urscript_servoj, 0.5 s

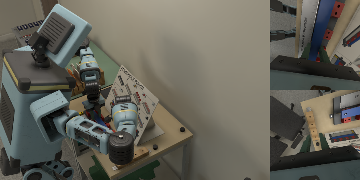R joints 117 72 -103 137 86 -84 65, 336 -298 180, 1 0 -100, 1 100 0, 30. L joints 111 10 -111 119 81 -71 20, 302 1 99, -1 0 -100, 100 0 -1, 30. Torso joints 457. Base. Camera -164 -1276 1280, 40 69 -60, 85 -52 -4
servoj([2.0364, 1.2622, -1.7954, 2.3877, 1.4992, -1.4627, 1.1321]) # right
rq_move(186) # right
servoj([1.9444, 0.1757, -1.9387, 2.0833, 1.4154, -1.2403, 0.3569]) # left
rq_move(186) # left
set_torso([0.457])
set_base([0.000, 0.000, 0.0000])

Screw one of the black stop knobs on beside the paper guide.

servoj([1.9269, 0.1727, -1.9530, 2.0724, 1.3944, -1.2320, 0.3572]) # left
rq_move(255) # left
set_base([0.000, 0.000, -0.0001])
